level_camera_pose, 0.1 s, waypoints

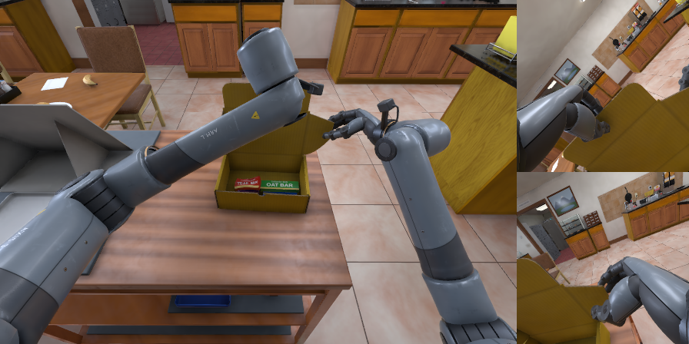R 192 362 523, -79 53 31, 38 1 93, 35, tips 17 21 123, 26 73 124, 6 73 125, -15 73 121. L 26 262 533, -10 90 42, -16 41 -90, 0, tips 16 -41 123, 24 -55 124, 6 -55 125, -13 -55 121. Base. Head 0 45. Camera 1398, 0 71 71, 100 0 0
R548591381421553531538501593035t500500500i500500500m500500500r500500500 L507565383490590542484541410000t500500500i500500500m500500500r500500500 B500500500 E500500

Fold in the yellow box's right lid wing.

R548591380421553532538501593036i500501500 L507565383491590542484540410000t505467483i499518491m500510494r500505498
